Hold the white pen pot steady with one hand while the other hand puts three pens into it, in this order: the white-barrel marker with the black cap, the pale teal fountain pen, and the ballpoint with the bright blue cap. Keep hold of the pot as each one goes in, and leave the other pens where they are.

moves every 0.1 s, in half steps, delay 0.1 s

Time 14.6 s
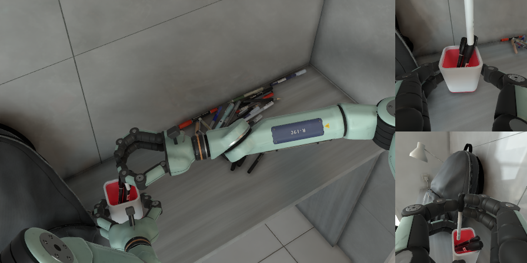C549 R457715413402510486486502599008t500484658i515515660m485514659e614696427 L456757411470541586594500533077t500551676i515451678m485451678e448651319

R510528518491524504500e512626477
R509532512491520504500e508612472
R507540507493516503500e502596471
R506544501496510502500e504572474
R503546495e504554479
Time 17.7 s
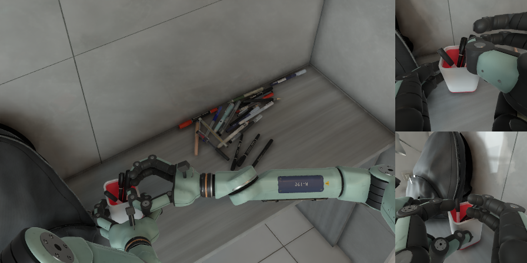C549 R461741415400507504505511599022t500477659i515522660m485522660e619742415 L456757411470541586594500533077t500551676i515451678m485451678e448651319

R502474504t500503500i500497500m500497500
R506448506499502497500t500503499i500498500m500499500
R517446511496504491500t500501500i500499500m500499500
R528458512492506486500t500500499i500499500m500499500
R544474516488508478500t500503498i500497499m500497499e534428526
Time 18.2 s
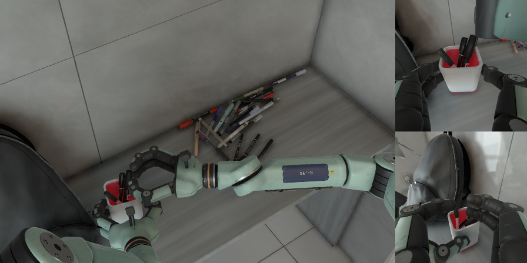C549 R463732417401511506507512599018t500479659i515520660m485520660e620735418 L456757411470541586594500533077t500551676i515451678m485451678e448651319

R556488516485512474500t500499500i500499500m500499500e539418524
R562496518485512472500t500503499i500497499m500498499e542402524
R563498520484512469500t500500501i500500501m500500501e541390521
R564498521482514468500
R566498520482514468500
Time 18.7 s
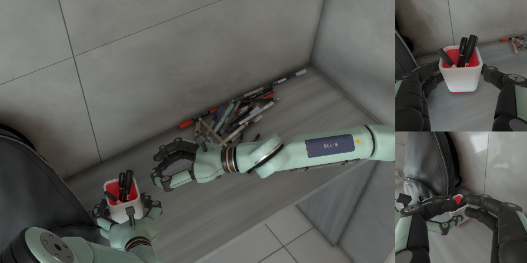C549 R479730422408536513522522595015t500481658i515518660m485518660e630712424 L456757411470541586594500533077t500551676i515451678m485451678e448651319

R566500520483514466500
R562500522482512465500e519360493
R560502525481512467500e511374486
R557506529482514468500e506392483
R550516541483514466500e491414485
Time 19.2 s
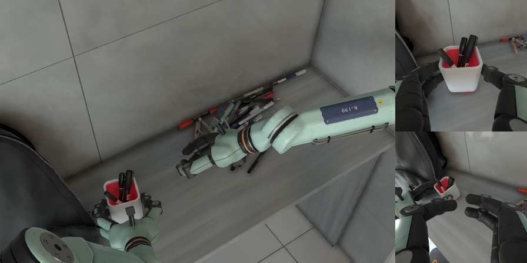C549 R497731428424563516541528586015t500480658i515518660m485519660e637679424 L457757411470541586594500533077t500551676i515451678m485451678e448651319

R542524550482512468500e480442490
R535536562482512468500e469468497
R530544568482512468500e459492505
R527548574482514468500e450504509
R526550575482514468500e442510511
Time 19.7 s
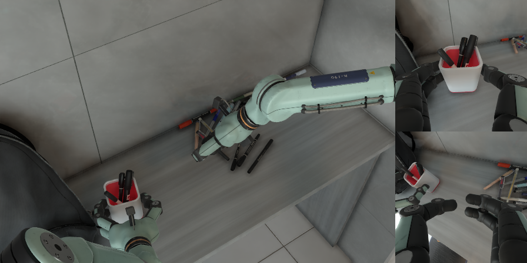C549 R507741443447584511559527576015t500480658i515518660m485519660e632667422 L456757411470541586594500533077t500551676i515451678m485451678e448651319

R526550575483514466500e434516511
R524548574485514467500
R525546570486514470500
R523544566486512473500
R520540559487510475500
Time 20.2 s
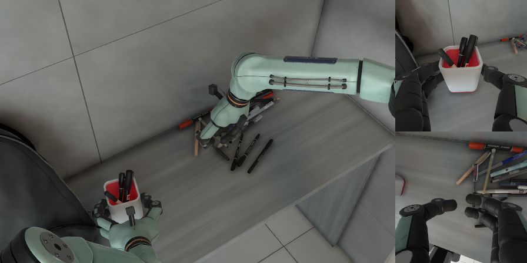C549 R515754463474597502574519564015t500480658i515518660m485519660e615672425 L457757411470541586594500533077t500551676i515451678m485451678e448651319

R517534553490510478500
R517532548492510479500
R513526539493508484500
R508514521496504491500
hold
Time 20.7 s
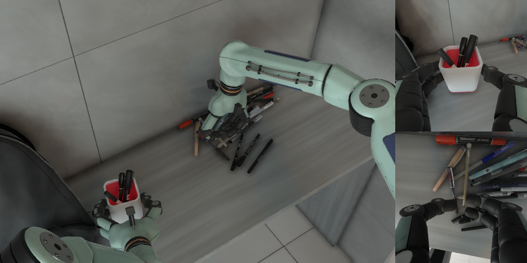C549 R520762475491599493582511557015t500480658i515518660m485519660e596681425 L456757411470541586594500533077t500551676i515451678m485451678e448651319

hold
hold
R502516501
R504530500
R506534499500498500500
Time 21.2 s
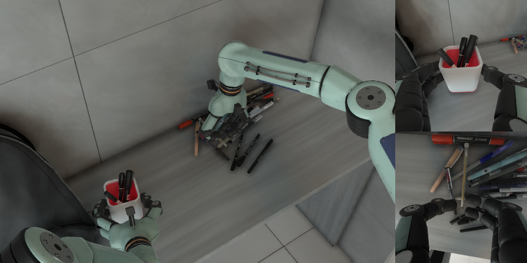C549 R520765475492599494582510557015t500480658i515518660m485519660e595682424 L456757411470541586594500533077t500551676i515451678m485451678e448651319

R504526500
R503520499
R500516500
R500514500
R500512500
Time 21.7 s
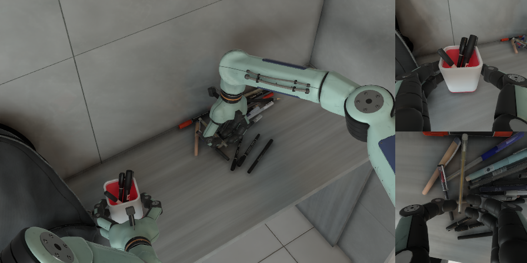C549 R521771475492599494581510557015t500480658i515518660m485519660e595686425 L456757411470541586594500533077t500551676i515451678m485451678e448651319

hold
R500502500i500501500
hold
Ri500501500
hold
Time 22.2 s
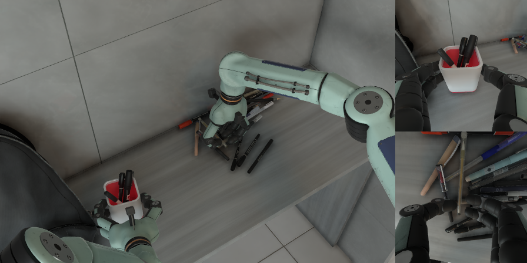C549 R521772475492599494581510557015t500480658i515518660m485518660e595686425 L456757411470541586594500533077t500551676i515451678m485451678e448651319

Rt500501500i500499500m500498500
Rt500505500i500495500m500495500
hold
Rt500504500i500496500m500495500
Rt500503501i500496501m500495500
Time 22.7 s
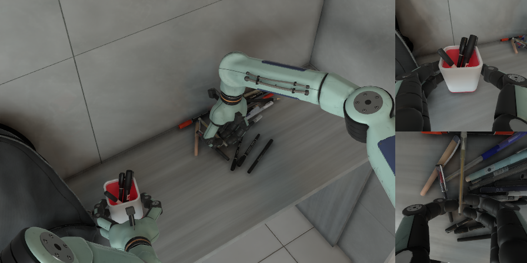C549 R521772475492599494581510557007t500485658i515514660m485514660e595686425 L456757411470541586594500533077t500551676i515451678m485451678e448651319

Rt500503501i500496501m500495500
Rt500498500i500495500m500495500
Rt500501498i500499498m500498498
Rt500502498
Rt500505498i500499499m500498498
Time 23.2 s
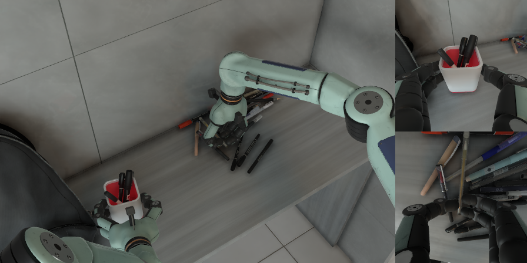C549 R521772475492599494581510557002t500485658i515510659m485510660e595686425 L456757411470541586594500533077t500551676i515451678m485451678e448651319

Rm500498499
hold
hold
hold
R500496500
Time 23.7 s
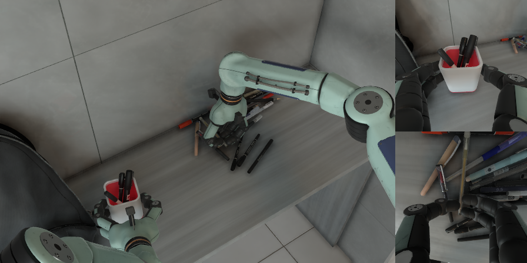C549 R521772475492599494581510557002t500486658i515511659m485511660e595686425 L456757411470541586594500533077t500551676i515451678m485451678e448651319

R500490500
R500482500
R498478499
R498472499
R500470500
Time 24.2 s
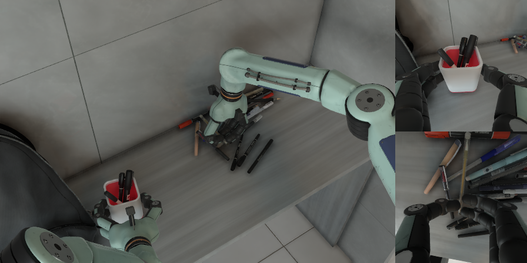C549 R521768475492599494581510557001t500487658i515511660m485510660e595685425 L456757411470541586594500533077t500551676i515451678m485451678e448651319

R502478501
hold
hold
hold
R544492501502504497500
R588486503503508495500
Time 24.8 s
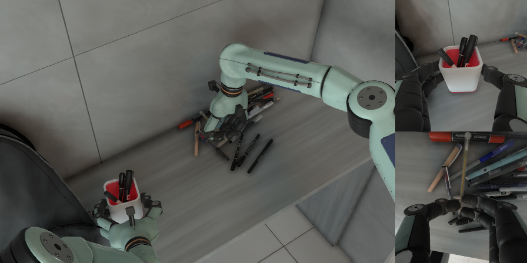C549 R521764475492599494581510557001t500487658i515511660m485510660e595682425 L456757411470541586594500533077t500551676i515451678m485451678e448651319

R612482506504510493500e600466506
R609486507504508493500e593466499
R605492506501508494500e583472495
R606500505501506494500
R606512505500506496500
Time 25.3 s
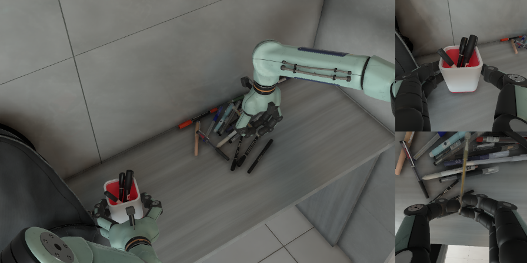C549 R547761477497600498586504551001t500487658i515511660m485510660e619673425 L457757411470541586594500533077t500551676i515451678m485451678e448651319

R605520506500504496500
R596524505
R582526504501502498500
R560528502501502498500
R539528501
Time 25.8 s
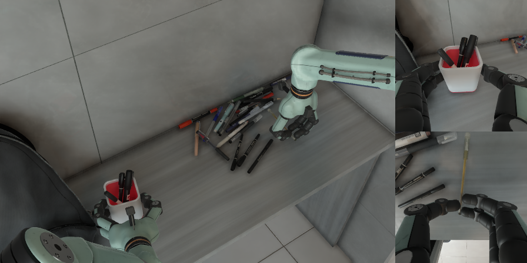C549 R573766478499600500588501548001t500487658i515511660m485510660e637671422 L456757411470541586594500533077t500551676i515451678m485451678e448651319

R518528502
R506524501
R500518500
R498514499e503516502
R500508500
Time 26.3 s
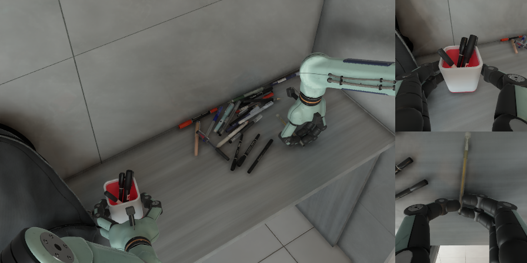C549 R579773478500600500588500548001t500487658i515511660m485510660e641674422 L457757411470541586594500533077t500551676i515451678m485451678e448651319

hold
R500500500
hold
Rt500501499
Rt500501500i500499500m500499500
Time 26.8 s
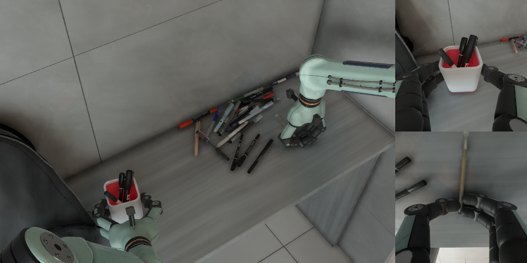C549 R579774478500600500588500548000t500488658i515510660m485510660e641675422 L457757411470541586594500533077t500551676i515451678m485451678e448651319

Rt500499500i500501500m500501500
hold
Rt500499500i500501500m500502500
Rt500498500i500502500
Rt500496500i500504500m500504500
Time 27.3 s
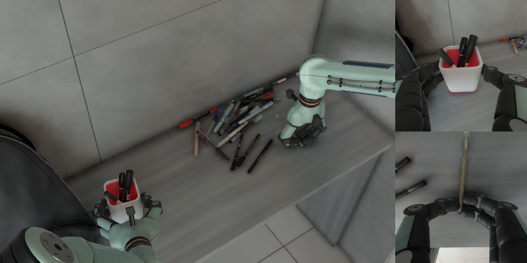C549 R579774478500600500588500548002t500486658i515511660m485511660e641675422 L457757411470541586594500533077t500551676i515451678m485451678e448651319

Rt500493500i500507500m500508500
Rt500493500i500508500m500508500
Rm500506500
hold
Rt500499501
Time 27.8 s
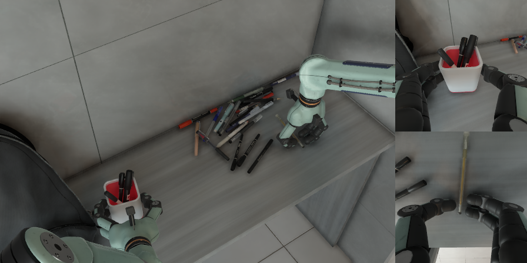C549 R579774478500600500588500548019t500478658i515520660m485520660e641675422 L457757411470541586594500533077t500551676i515451678m485451678e448651319

hold
hold
R500486500t500502500i500499500m500499500
R500472500t500502499
R496460500t500505498i500497499m500497499
R492458497t500501500i500500501m500499500
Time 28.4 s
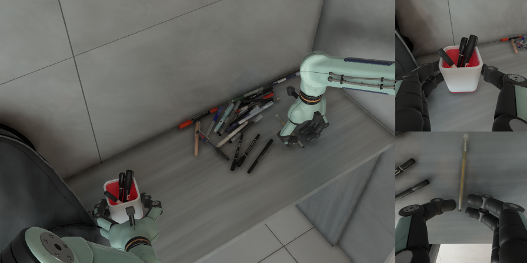C549 R579770478500600500588500548018t500479658i515520660m485520660e641673422 L457757411470541586594500533077t500551676i515451678m485451678e448651319

R475462494500496500500t500502499i500498499m500498499
R459468491500494500500t500498501i500500501m500500501
R434480485500490500500
R419492482499488502500
R408500478497486501500e439516514
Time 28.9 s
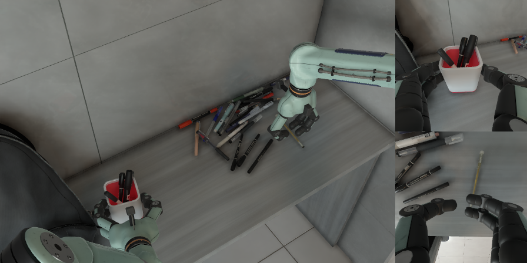C549 R567762476500600500585500553017t500480658i515519660m485519660e636668422 L457757411470541586594500533077t500551676i515451678m485451678e448651319

R403502477497486501500e432522514
R399504477500486500500e431518509
R401504478502486501500e429520508
R402504476499486502500e424518505
R402504476499486502500e422518501
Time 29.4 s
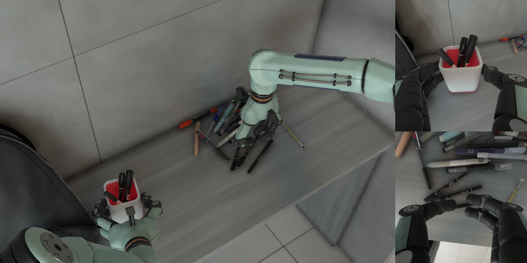C549 R541763470499600499577501563017t500479658i515519660m485519660e618673425 L457757411470541586594500533077t500551676i515451678m485451678e448651319

R401502478501484503500e421520498
R408502478501486503500e425520496
R443502486500492500500
hold
hold
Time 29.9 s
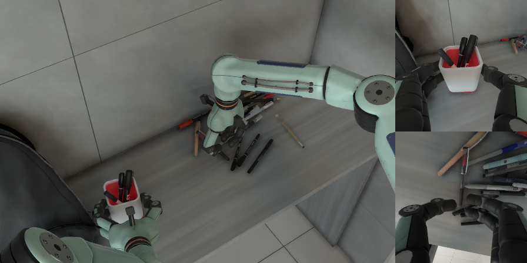C549 R521764465499600498570502571017t500479658i515519660m485519660e598678424 L456757411470541586594500533077t500551676i515451678m485451678e448651319

R502500501
hold
R498514499
R498528499
R498532499500502500500
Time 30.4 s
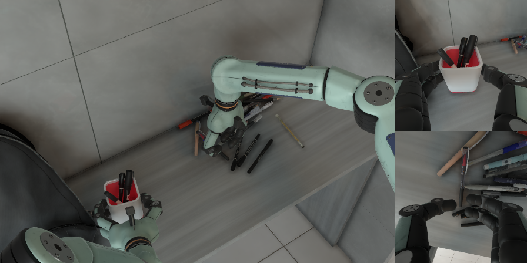C549 R521766465499600498570502571017t500479658i515519660m485519660e598678424 L457757411470541586594500533077t500551676i515451678m485451678e448651319

R498528499
R499520497
R501516498
R500514500
R500512500
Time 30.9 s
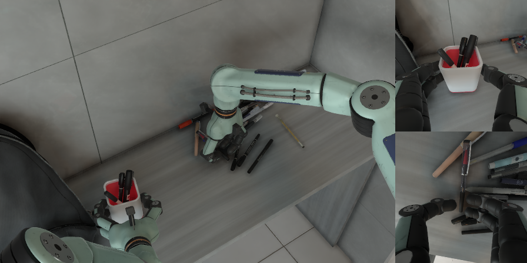C549 R520772465499600498571502571017t500479658i515519660m485519660e597682425 L456757411470541586594500533077t500551676i515451678m485451678e448651319

hold
R500502500
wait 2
Rt500502501i500498500m500498500
Rt500505501i500495500m500495500
Rt500505500i500495500m500495500
